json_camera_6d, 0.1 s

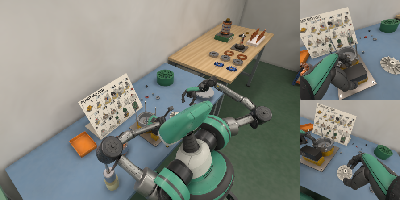R 254 15 1294, -23 88 41, -75 -43 51, 37, tips 15 21 124, 24 73 126, 6 73 126, -10 40 66, -21 39 59. L 55 157 1230, 31 46 83, 76 41 -51, 57, tips 15 -11 125, 24 -83 125, 7 -83 126, -10 -41 60, -22 -40 54. Base. Camera 1056, -3 -75 -66
{"right": {"position": [0.254, 0.015, 1.294], "rotation": [-0.622, 0.192, -0.759, -0.749, -0.429, 0.505], "gripper": 0.037, "thumb": [0.015, 0.021, 0.124], "index": [0.024, 0.073, 0.126], "middle": [0.006, 0.073, 0.126], "ring": [-0.010, 0.040, 0.066], "little": [-0.021, 0.039, 0.059]}, "left": {"position": [0.055, 0.157, 1.230], "rotation": [0.575, -0.789, 0.217, 0.757, 0.412, -0.508], "gripper": 0.057, "thumb": [0.015, -0.011, 0.125], "index": [0.024, -0.083, 0.125], "middle": [0.007, -0.083, 0.126], "ring": [-0.010, -0.041, 0.060], "little": [-0.022, -0.040, 0.054]}, "base": [0.000, 0.000, 0.000]}

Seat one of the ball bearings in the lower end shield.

{"right": {"position": [0.254, 0.015, 1.294], "rotation": [-0.622, 0.192, -0.759, -0.749, -0.429, 0.505], "gripper": 0.037, "thumb": [0.015, 0.021, 0.125], "index": [0.024, 0.073, 0.126], "middle": [0.006, 0.073, 0.125], "ring": [-0.010, 0.040, 0.066], "little": [-0.022, 0.039, 0.060]}, "left": {"position": [0.055, 0.152, 1.226], "rotation": [0.575, -0.789, 0.217, 0.757, 0.412, -0.507], "gripper": 0.055, "thumb": [0.016, -0.011, 0.125], "index": [0.024, -0.082, 0.125], "middle": [0.007, -0.082, 0.126], "ring": [-0.010, -0.040, 0.065], "little": [-0.021, -0.039, 0.058]}, "base": [0.000, 0.000, 0.000]}
